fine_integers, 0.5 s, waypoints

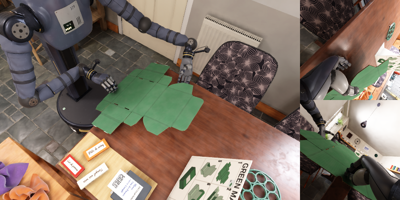R 368 -13 734, 76 9 -64, 64 7 77, 0, tips 15 48 122, 24 48 125, 4 50 125, -13 51 122, -28 53 109. L 673 209 834, 11 -99 8, -41 3 91, 71, tips 15 -4 125, 21 -90 125, 4 -90 125, -13 -90 122, -28 -92 108. Base. Camera 865 -444 1612, -28 47 -84, 81 59 6
36830,-1345,73422,16152,18098,8500,0,1466,4813,12181,2445,4834,12478,445,4952,12481,-1279,5064,12199,-2783,5319,10932,67251,20934,83382,14875,-2290,4312,7103,1499,-392,12466,2092,-8988,12531,356,-9002,12506,-1253,-9049,12160,-2761,-9212,10819,0,0,0

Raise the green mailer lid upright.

36930,-1302,73292,16168,18108,8501,0,1837,7191,10896,1942,3299,11735,467,4159,12096,-1278,5120,12198,-2776,5315,10933,67608,12288,83382,14616,-3181,3326,7147,1500,-424,12462,2088,-8954,12529,360,-8985,12509,-1249,-9056,12160,-2755,-9224,10819,-23,0,-1
